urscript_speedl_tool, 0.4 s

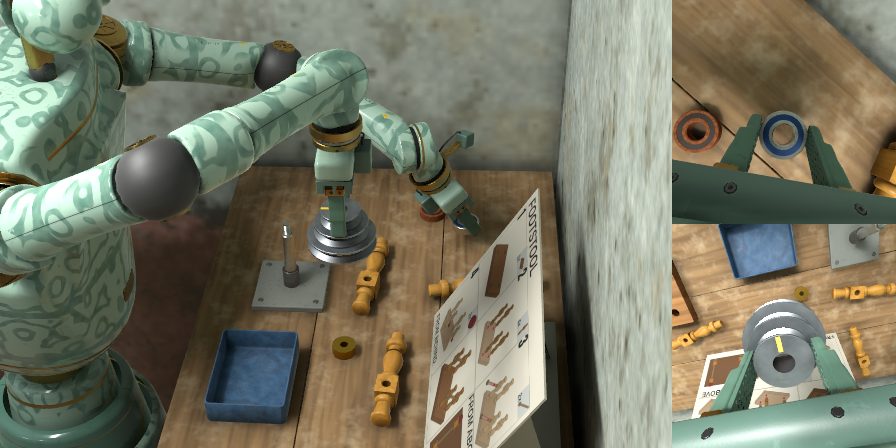R -41 918 1221, -1 100 1, 9 -1 100, 56. L 165 1187 1545, 45 87 20, 41 0 -91, 46. Base. Camera 1992, -3 61 79, 100 5 0

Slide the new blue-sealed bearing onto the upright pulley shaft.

speedl(in_tool([0.000, 0.000, 0.000, 0.00, 0.00, 0.00]), a=5) # right
rq_move(157) # right
speedl(in_tool([-0.123, -0.020, -0.202, 0.32, 0.00, -0.57]), a=5) # left
rq_move(178) # left
set_base([0.000, 0.000, 0.000])
